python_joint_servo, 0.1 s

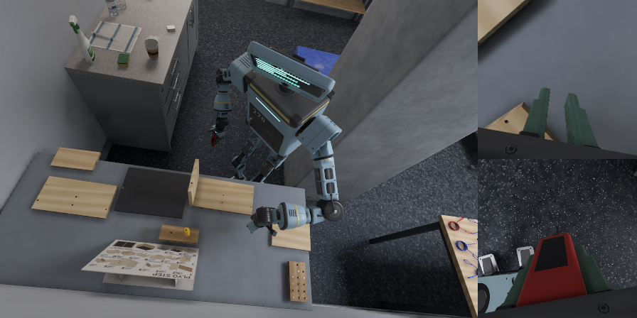R joints -3 49 -56 90 -8 -34 75, 129 -342 549, 26 1 -97, 0 -100 -1, 42. L joints 51 59 -52 105 -117 87 -57, 415 360 855, 0 1 -100, 100 -8 0, 20. Torso joints 493. Base. Camera 792 391 2058, -41 -28 -87, -76 63 15
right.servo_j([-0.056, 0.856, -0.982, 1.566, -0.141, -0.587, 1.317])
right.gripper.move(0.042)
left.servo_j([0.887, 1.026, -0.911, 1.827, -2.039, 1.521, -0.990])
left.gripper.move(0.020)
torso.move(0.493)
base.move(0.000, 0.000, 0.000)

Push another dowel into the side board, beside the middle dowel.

right.servo_j([-0.057, 0.858, -0.982, 1.569, -0.141, -0.589, 1.318])
right.gripper.move(0.032)
left.servo_j([0.850, 1.131, -0.873, 1.781, -1.974, 1.456, -1.060])
